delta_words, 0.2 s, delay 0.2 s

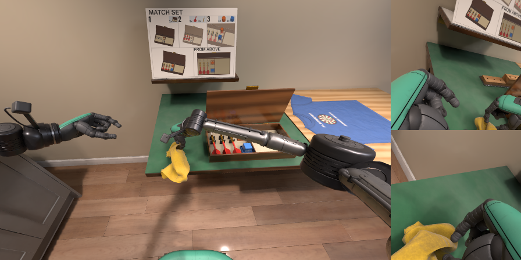R -69 477 403, 0 100 0, -58 0 82, 9, tips 15 29 124, 16 63 124, 6 43 73, -10 40 66, -21 39 59. L -273 332 342, 87 49 7, 8 0 -100, 21, tips 15 -21 124, 15 -72 125, 6 -43 74, -10 -40 66, -21 -39 60. Base. Head 0 39. Camera 511, 0 69 72, 100 0 0

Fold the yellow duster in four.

R right 1 down 8 tipaway 0 open 3t500498501i500503501m500500500r500500500l500500501 L right 0 tipaway 0 open 1t500500500i500500500m500500499r500501500l500500500 B500500500
